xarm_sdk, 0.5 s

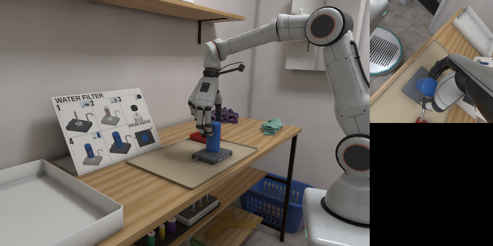R 540 -211 966, -7 -39 -92, 20 90 -40, 74, tips 22 19 177, 34 114 178, 9 114 178, -14 57 93, -30 56 85. Base. Camera 283 806 1240, 34 -91 -25, -94 -35 2
arm.set_servo_cartesian([539.6, -211.2, 965.6, -156.6, 0.7, 167.7])
arm.set_gripper_position(459)
arm.move_thumb(21.8, 18.9, 176.9)
arm.move_index(33.8, 113.6, 178.2)
arm.move_middle(9.3, 114.1, 178.0)
arm.move_ring(-13.9, 57.0, 93.3)
arm.move_little(-30.1, 55.6, 84.5)
base.move(0.0, 0.0, 0.0)

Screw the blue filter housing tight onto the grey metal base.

arm.set_servo_cartesian([537.4, -211.1, 957.8, -156.9, -0.1, 200.9])
arm.set_gripper_position(460)
arm.move_thumb(21.8, 18.4, 176.9)
arm.move_index(33.5, 114.3, 178.2)
arm.move_ring(-14.0, 57.2, 93.2)
arm.move_little(-29.8, 55.6, 83.8)
base.move(0.0, 0.1, 0.0)
